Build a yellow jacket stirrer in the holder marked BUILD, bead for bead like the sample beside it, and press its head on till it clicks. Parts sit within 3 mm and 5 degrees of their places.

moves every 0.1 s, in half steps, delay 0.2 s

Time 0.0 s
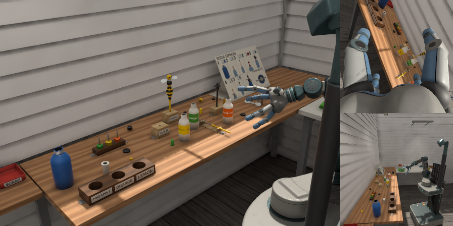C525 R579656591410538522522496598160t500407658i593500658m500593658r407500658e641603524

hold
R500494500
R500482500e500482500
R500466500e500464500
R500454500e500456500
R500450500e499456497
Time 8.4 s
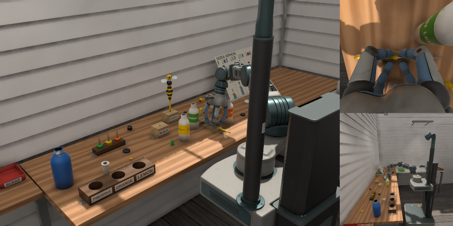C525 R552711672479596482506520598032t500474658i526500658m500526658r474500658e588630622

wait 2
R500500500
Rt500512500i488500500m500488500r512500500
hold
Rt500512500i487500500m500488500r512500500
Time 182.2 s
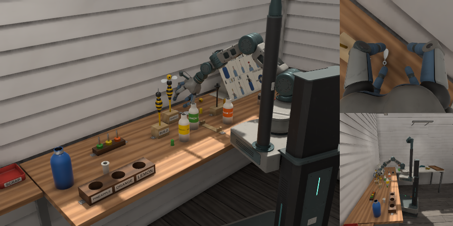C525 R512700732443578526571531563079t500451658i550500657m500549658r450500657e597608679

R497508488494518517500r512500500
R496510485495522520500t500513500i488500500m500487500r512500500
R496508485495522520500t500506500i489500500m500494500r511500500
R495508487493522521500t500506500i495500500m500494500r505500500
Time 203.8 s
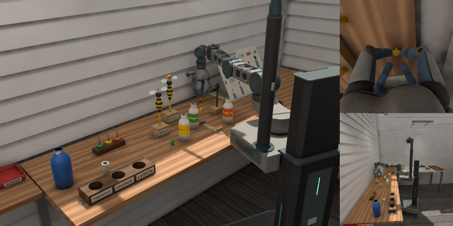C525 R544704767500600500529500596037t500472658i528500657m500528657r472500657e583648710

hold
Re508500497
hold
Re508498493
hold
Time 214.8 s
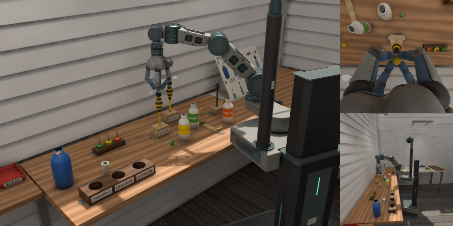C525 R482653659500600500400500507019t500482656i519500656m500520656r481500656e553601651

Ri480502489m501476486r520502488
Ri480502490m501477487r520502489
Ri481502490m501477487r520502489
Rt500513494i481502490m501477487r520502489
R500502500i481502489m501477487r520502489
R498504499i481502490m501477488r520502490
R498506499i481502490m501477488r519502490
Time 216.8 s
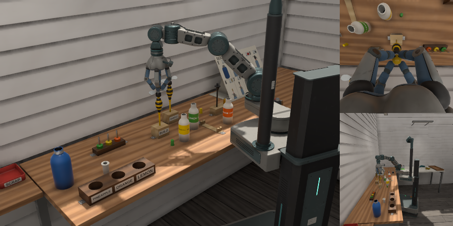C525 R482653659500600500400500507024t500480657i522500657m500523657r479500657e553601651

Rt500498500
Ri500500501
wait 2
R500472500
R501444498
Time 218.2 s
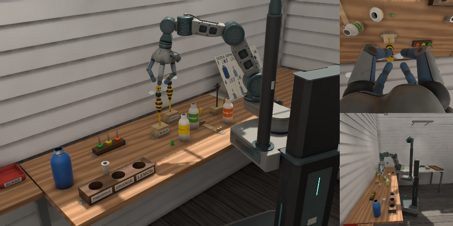C525 R485641648479598502402479507037t500472657i528500658m500528657r472500657e571587646

R519486454502500534500
R522486457502500534500
R521486454502500534500
R520486450504500535500
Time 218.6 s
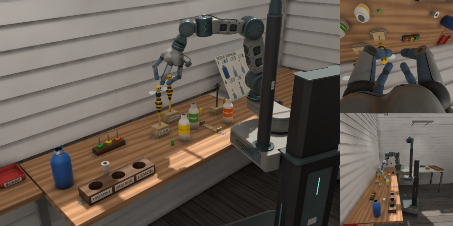C525 R489637638455589504411455506037t500472657i528500658m500528657r472500657e590582645

R521486448504500535500
R524484447503500532500
R521484448502500529500
R514490465501500518500
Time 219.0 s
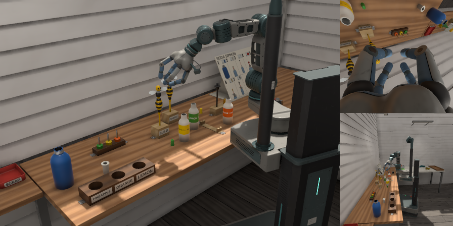C525 R493634628433574507426433505037t500472657i528500658m500528657r472500657e603581647

hold
R499500497
hold
R500500500
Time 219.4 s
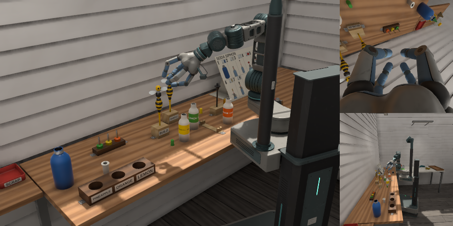C525 R496631620424564507436423504037t500472657i528500658m500528657r472500657e606581649

hold
hold
hold
hold
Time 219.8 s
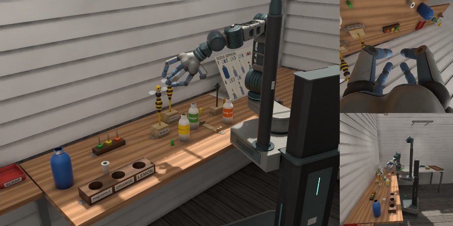C525 R496631620424564507436423504037t500472657i528500658m500528657r472500657e605581649

hold
hold
hold
hold
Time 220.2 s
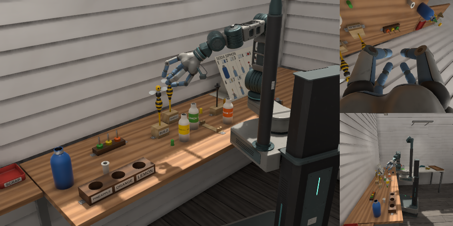C525 R496631620424564507436424504037t500472657i528500658m500528657r472500657e605581649

done
